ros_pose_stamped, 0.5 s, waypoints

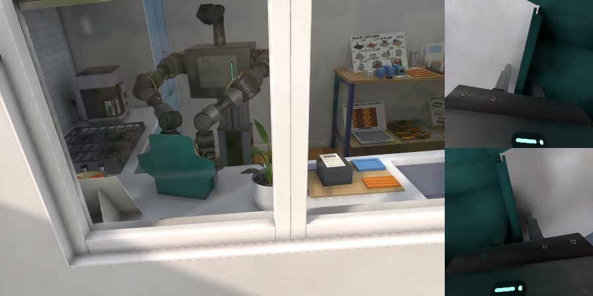R 632 -140 21, 28 -18 -94, -6 -98 17, 30. L 646 94 21, 30 14 -94, -5 -98 -17, 31. Base. Camera 1764 536 779, -85 -29 -43, -28 96 -9
right_pose: {position: {x: 0.6324, y: -0.1399, z: 0.0208}, orientation: {x: 0.986, y: -0.015, z: 0.144, w: 0.087}}
right_gripper: {position: 0.0305}
left_pose: {position: {x: 0.6464, y: 0.0940, z: 0.0208}, orientation: {x: -0.985, y: 0.038, z: -0.149, w: 0.078}}
left_gripper: {position: 0.0307}
base: {forward: 0.0000, left: 0.0000, turn_left: 0.000}

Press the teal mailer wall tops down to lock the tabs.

right_pose: {position: {x: 0.6369, y: -0.1367, z: 0.0324}, orientation: {x: 0.984, y: -0.019, z: 0.170, w: 0.042}}
right_gripper: {position: 0.0365}
left_pose: {position: {x: 0.6504, y: 0.0908, z: 0.0303}, orientation: {x: -0.984, y: 0.033, z: -0.171, w: 0.033}}
left_gripper: {position: 0.0347}
base: {forward: -0.0001, left: 0.0000, turn_left: 0.000}
